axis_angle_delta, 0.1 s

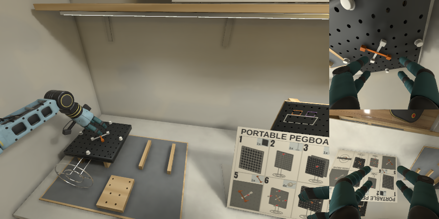R 382 -212 1155, 32 11 -94, -32 95 0, 55, tips 19 -36 131, 19 35 131, -19 36 131, -19 -36 131. L 537 531 1006, 44 -5 -90, 13 99 1, 64, tips 18 40 131, 19 -41 131, -19 -40 131, -19 40 131. Base. Head 21 34. Camera 134 33 1486, 77 30 -57, 36 -93 0

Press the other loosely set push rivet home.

right position: 0.0 0.0 -0.1; rotation: 0.90 0.43 0.09 0.1; gripper: 5.6; thumb: 0.0 0.0 0.0; index: 0.0 0.0 0.0; middle: 0.0 0.0 0.0; ring: 0.0 0.0 0.0
left position: 2.5 -6.1 -0.3; rotation: -0.98 -0.21 0.06 0.5; gripper: 6.4; thumb: 0.0 0.1 0.0; index: 0.0 0.1 0.0; middle: 0.0 0.0 0.0; ring: 0.0 0.0 0.1
base: 0.0 0.0 0.0
head: -0.1 0.0
